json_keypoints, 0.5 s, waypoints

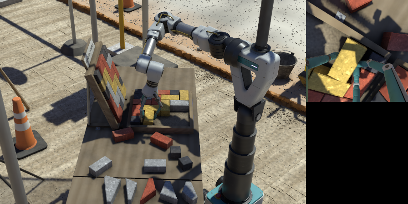R 354 -408 907, 17 -14 -98, 72 -66 22, 31, tips 0 -56 199, 5 1 198, -5 1 198. Base. Camera 1497 1019 2288, -53 -62 -58, -76 64 0
{"arm": {"points": [334.5, -390.4, 1024.5, 335.9, -390.7, 901.8, 372.8, -424.3, 913.0], "thumb": [0.0, -56.2, 199.4], "index": [5.0, 1.1, 197.8], "middle": [-4.5, 1.0, 197.6]}, "base": [0.0, 0.0, 0.000]}

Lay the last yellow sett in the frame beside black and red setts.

{"arm": {"points": [334.0, -388.1, 1022.7, 336.5, -390.8, 900.3, 371.4, -422.6, 911.3], "thumb": [0.0, -52.9, 198.1], "index": [3.9, -4.0, 193.5], "middle": [-3.5, -4.1, 193.3]}, "base": [0.1, -0.4, 0.000]}
